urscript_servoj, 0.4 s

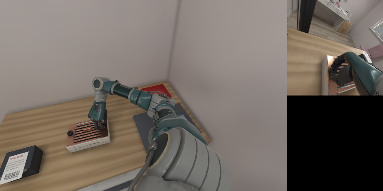R joints 27 52 -20 73 91 -99 -99, 459 -354 83, -1 0 -100, -20 98 0, 19, tips 16 30 124, 24 63 126, 6 64 125, -10 42 56, -22 41 51. Torso joints 747. Base. Head -64 44. Camera 87 -79 693, 31 -65 -69, -90 -43 0
servoj([0.4752, 0.9042, -0.3554, 1.2826, 1.5833, -1.7271, -1.7328])
rq_move(205)
set_thumb([0.016, 0.030, 0.124])
set_index([0.024, 0.063, 0.126])
set_middle([0.006, 0.064, 0.125])
set_ring([-0.010, 0.042, 0.056])
set_little([-0.022, 0.041, 0.051])
set_torso([0.747])
set_base([0.000, 0.000, 0.0000])
set_head([-1.1248, 0.7637])

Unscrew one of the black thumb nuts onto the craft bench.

servoj([0.2492, 0.9669, -0.1894, 1.4539, 1.5996, -1.4454, -1.3438])
rq_move(188)
set_thumb([0.016, 0.026, 0.124])
set_index([0.024, 0.066, 0.126])
set_middle([0.006, 0.067, 0.125])
set_ring([-0.010, 0.041, 0.056])
set_little([-0.021, 0.040, 0.051])
set_base([0.000, 0.000, 0.0005])
